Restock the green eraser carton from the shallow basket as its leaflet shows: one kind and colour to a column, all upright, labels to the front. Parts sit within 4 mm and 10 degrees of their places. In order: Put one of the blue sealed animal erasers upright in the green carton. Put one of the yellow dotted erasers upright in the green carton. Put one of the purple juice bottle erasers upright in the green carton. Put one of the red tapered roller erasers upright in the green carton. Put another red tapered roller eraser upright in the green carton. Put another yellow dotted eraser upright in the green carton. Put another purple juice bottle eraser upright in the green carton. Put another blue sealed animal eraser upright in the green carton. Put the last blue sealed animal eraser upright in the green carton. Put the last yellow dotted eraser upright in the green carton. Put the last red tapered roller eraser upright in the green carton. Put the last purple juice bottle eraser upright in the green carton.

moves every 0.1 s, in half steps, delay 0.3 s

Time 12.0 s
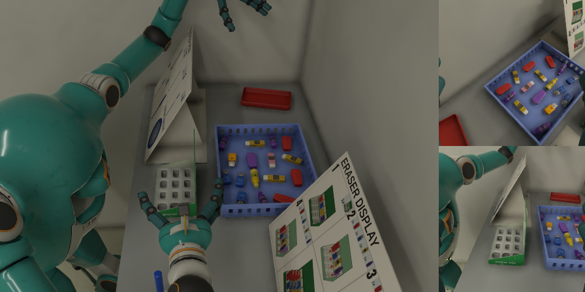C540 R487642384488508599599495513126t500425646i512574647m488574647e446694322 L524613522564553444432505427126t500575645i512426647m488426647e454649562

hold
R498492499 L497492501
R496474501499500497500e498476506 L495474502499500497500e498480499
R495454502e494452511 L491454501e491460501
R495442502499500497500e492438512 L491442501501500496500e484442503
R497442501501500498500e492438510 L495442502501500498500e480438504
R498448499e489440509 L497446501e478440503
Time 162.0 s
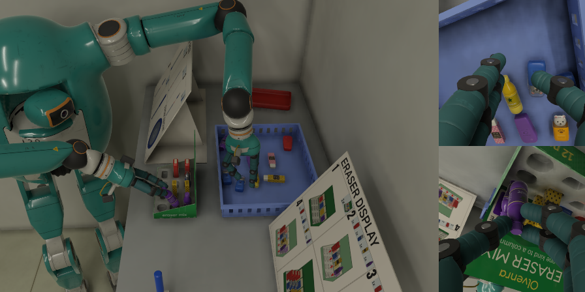C540 R468692431582558505467540586007t500492643i512516646m488515646e363629392 L524692447516598494407517533024t500527643i512486657m488485657e511612521

L484508528503488516500
L478512539506482521500
L478518539507482522500
L481522531506486519500
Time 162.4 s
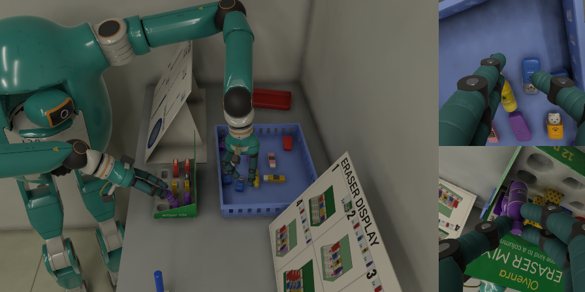C540 R468692431582558505467540586007t500492643i512516646m488515646e363629392 L522693449512599495406513530024t500527643i512486657m488485657e511612522

R500500500 L489526520504492512500e500500500
L495530509e501498492
L499524502e502504494
L500516500
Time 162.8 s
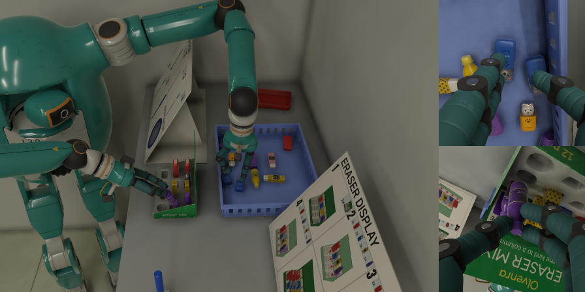C540 R468692431582558505467540586007t500492643i512516646m488515646e363629392 L518697457498600500402498519024t500527643i512486657m488485657e511612526

L503510497500504500500
L505510491499508502500
L506508487501510503500
L506508487502510501500i500497500
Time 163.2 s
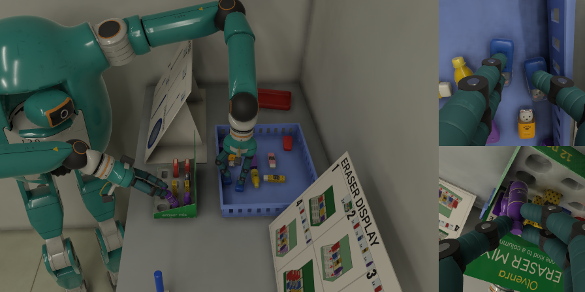C540 R468692432582558505467540586007t500492643i512516646m488515646e363629392 L518700457497600501402497519024t500527643i512487657m488485657e511613525

L506508487500510500500i500496501
L506508487499510502500i500496501m500497500
L508508488501510503500i500497501
L508508488502510501500
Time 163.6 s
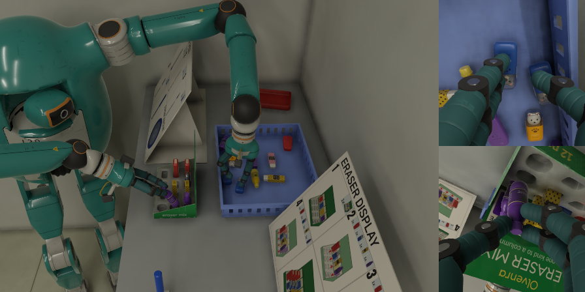C540 R468692432582558505467540586007t500492643i512516646m488515646e363629392 L519701455497600501403497525022t500527643i512490656m488486657e512613523

L506508487500510500500
L506508487500510500500
L506508487502510501500
L506508489502508501500t500501500i500497501
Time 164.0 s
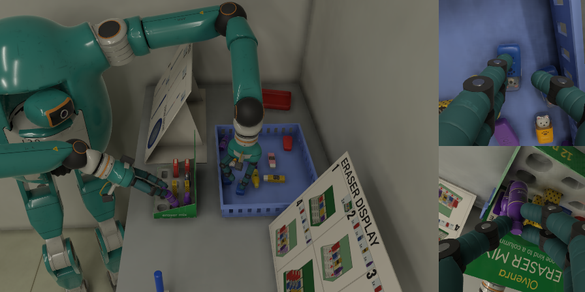C540 R468692432582558505467540586007t500492643i512516646m488515646e363629392 L521701452497600501405497532019t500527643i512493655m488489656e512614520

L503508492500506500500
L501504498t500502501
L500496500
L500484500
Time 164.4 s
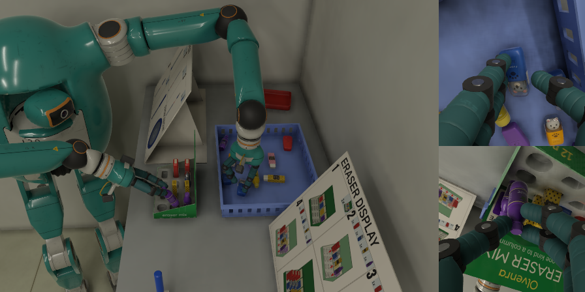C540 R468692432582558505467540586007t500492643i512516646m488515646e363629392 L522701450497600501407497538020t500527643i512492656m488489656e512615518

L501468498
L503456497498498495500t500499500
L508462490490490486500
L511476485484486478500t500499499
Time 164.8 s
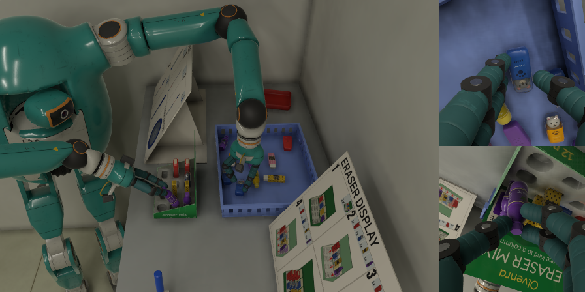C540 R468692432582558505467540586007t500492643i512516646m488515646e363629391 L522699450497600501408497538022t500529644i512491656m488489656e512615518

L511492487484486478500t500499499
L508500490489490483500t500499499
L504502495494494492500
hold
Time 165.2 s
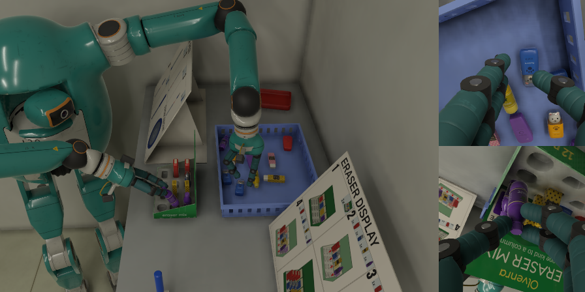C540 R468692432582558505467540586007t500492643i512516646m488515646e363629392 L524692447507600494406508533021t500528644i512490656m488489656e511612522

hold
Lt500507501
hold
hold
hold
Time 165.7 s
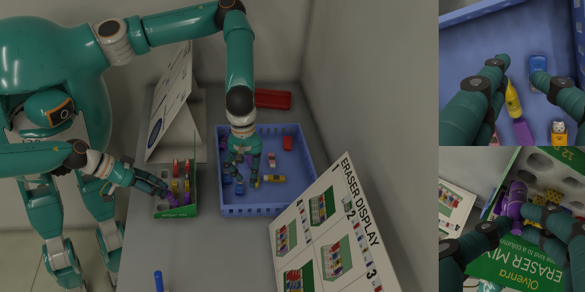C540 R468692431582558505467540586007t500492643i512516646m488515646e363629392 L525692446515598489405517527020t500527643i512490656m488489656e511611523

Lt500501500
hold
hold
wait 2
R501502496504492508500 L496502505503496503500
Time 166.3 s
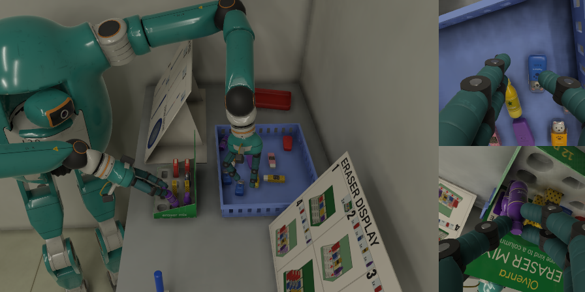C540 R468692432582558505467540586007t500492643i512516646m488515646e363629392 L525692446515598489405517527027t500534644i512490656m488489656e511611523

R502504494506486515500 L494508513509490505500
R504502493506484515500 L492518518512486508500
R504502493506484515500 L489528520513486511500
R503500492503490510500 L492536512508492507500
R501502498 L498540506504496501500
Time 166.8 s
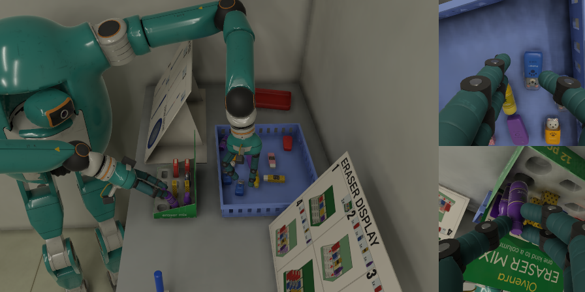C540 R468692431578562510461536585007t500492643i512516646m488515646e365623393 L524693447513599493404514524027t500534644i512490656m488489656e511612523

R497508501 L499538502502498501500
R498506499 L500528500e501504490
R498506499 L500520500
R496504499 L500512500
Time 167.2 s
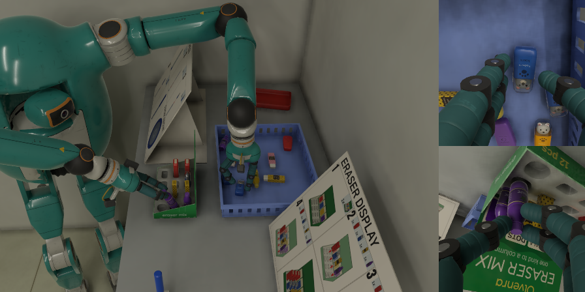C540 R469693431573566518452531582007t500492643i512516646m488515646e369613397 L523701451508600500402508518027t500534644i512490656m488489656e512614520

R497504501501500504500 L502508501498504493500
R500502500501500509500 L506504500498508489500
R508502503500498519500 L508504501496508488500
R514502503499500527500 L506506500496508488500
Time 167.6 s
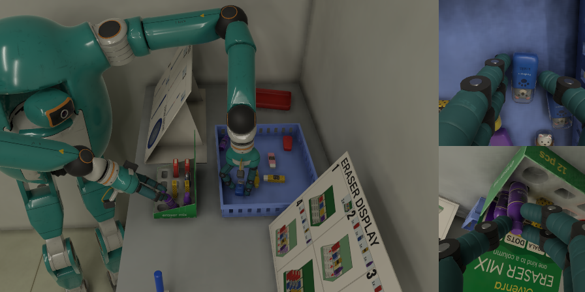C540 R468694430573566518452531582006t500492643i512516646m488515646e369614396 L523705450509600500402509518027t500534644i512491656m488489656e512615518

R522498497498502531500e608392685 L504504501499506491500
R525498494497502533500
R523498495495500532500 L502504501500500500500
R518506498497500533500e548526595
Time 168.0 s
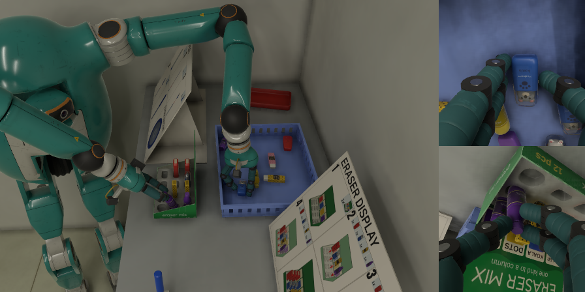C540 R470695431564575519448524582006t500492643i512515646m488515646e380598411 L524705450517598497404517523027t500534644i512491656m488489656e512615519

R511508498499502523500e523526537 Lm500494501
R505506498499502510500
Li500499500
hold
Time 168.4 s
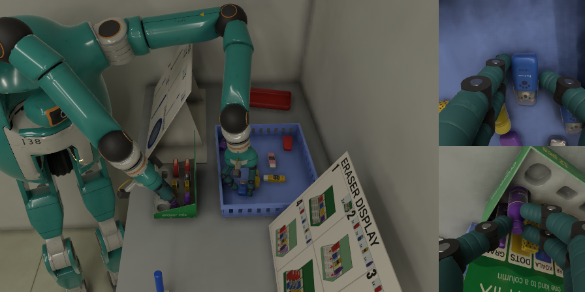C540 R475695431543589518443511581006t500492643i512516646m488515646e398594443 L524705450519598496405519524027t500534644i512491656m488489656e512615519

hold
hold
hold
Lt500496499
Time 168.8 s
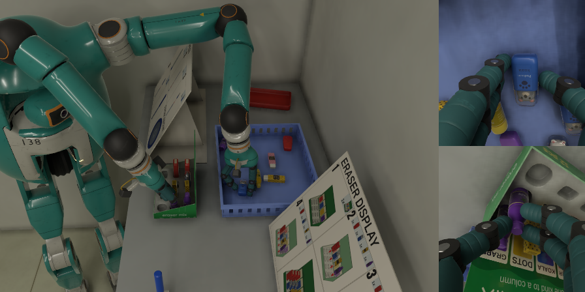C540 R475695431541590517443510582006t500492643i512516646m488515646e399595445 L524705450519598496405519524029t500534644i512491656m488485657e512615519

Lt500494501
Lt500493500
Lt500493500
Lt500491499
Lt500492498
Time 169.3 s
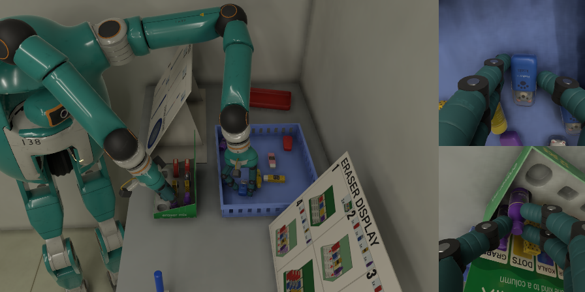C540 R475695431541590517443510582006t500492643i512516646m488515646e399595445 L524705450519598496405519524026t500531644i512491656m488485657e512615519

Lt500494499i500502500
Lt500497499i500504499
Li500506499
hold
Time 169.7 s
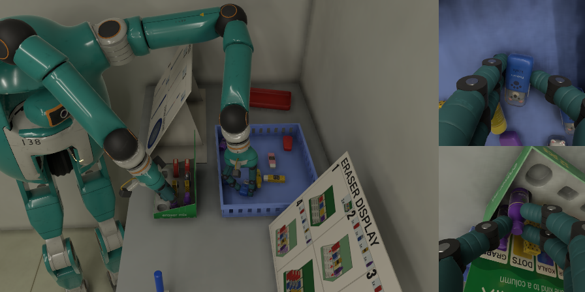C540 R475695431541590517443510582006t500492643i512516646m488515646e399595445 L524705450519598496405519524021t500525644i512488656m488485657e512615519

Lt500498500
hold
Rt500504499m500495499 L498500499
R501504504497502501500t500501500m500498500 L498488499i500505499
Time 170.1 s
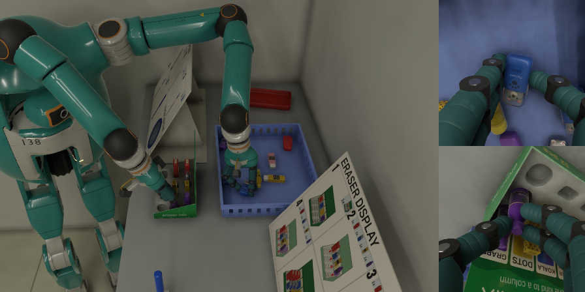C540 R475695431541590517443510582006t500492643i512516646m488515646e399595445 L524706450519598496405519524021t500524643i512488657m488485657e512615519

R504502508t500499500i500501500m500501500e501500509 L498472499
R502502505497502501500t500498500i500503500m500502500e501500498 L498448499
Rt500497500i500504500m500503500e499500491 L498432499
Rt500496500m500504500 L497442501
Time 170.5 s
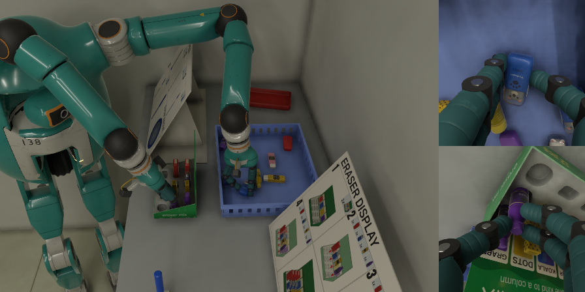C540 R475695431540590516444511582007t500492644i512516646m488516646e399595446 L524705450518598496405519524021t500525644i512488656m488485657e512615520

R500496500i500501500e497498490 L498458499
R501492503t500494501m500501500e497496490 L499482502
R502484501t500494501m500499500e494490492
R498476499t500494501m500499500e491482490 L500502500
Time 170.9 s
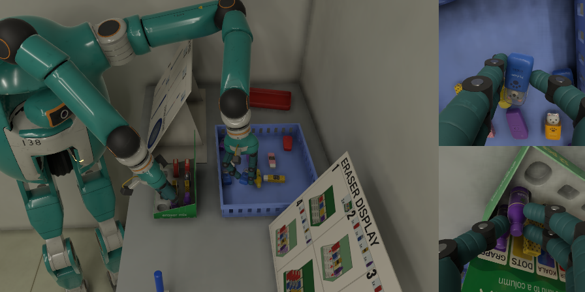C540 R475695431540590515444511582013t500488644i512519646m488519646e399595446 L524692450519598496405519524021t500525644i512488656m488485657e511611523

R494464498t500496501e484472490
R485464499e481468487
R483468501e479468487
R487484502
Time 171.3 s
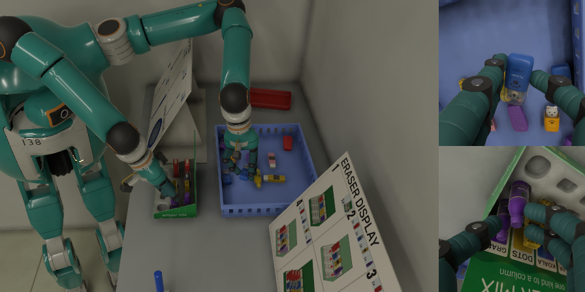C540 R476692431540590515444511582020t500482645i512519646m488519646e397592444 L524690450518598496405519524021t500525644i512488656m488485657e511610524

hold
hold
hold
hold
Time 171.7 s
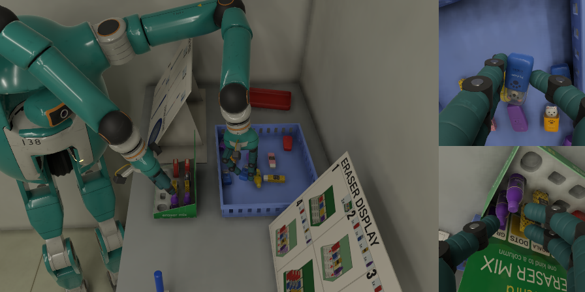C540 R473685431540590515444512582022t500480645i512519646m488519646e393586442 L523690450518598496405519524021t500525644i512488656m488485657e511610524

hold
R498502499
hold
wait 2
R502498494499508497500t500496500i500504500m500504500
